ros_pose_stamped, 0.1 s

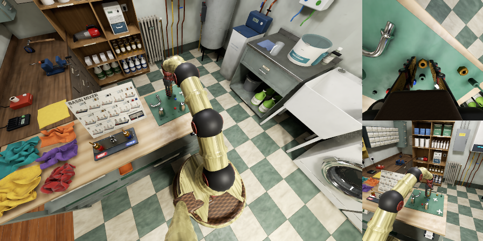R 793 -33 29, -1 0 -100, 71 -71 -1, 38. Base. Camera 44 166 860, 46 -19 -87, -38 -93 0
pose: {position: {x: 0.7930, y: -0.0329, z: 0.0290}, orientation: {x: -0.924, y: -0.383, z: 0.005, w: 0.003}}
gripper: {position: 0.0383}
base: {forward: 0.0000, left: 0.0000, turn_left: 0.000}

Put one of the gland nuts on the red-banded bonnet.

pose: {position: {x: 0.7925, y: -0.0329, z: 0.0283}, orientation: {x: -0.924, y: -0.383, z: 0.004, w: 0.003}}
gripper: {position: 0.0153}
base: {forward: 0.0000, left: 0.0001, turn_left: 0.000}
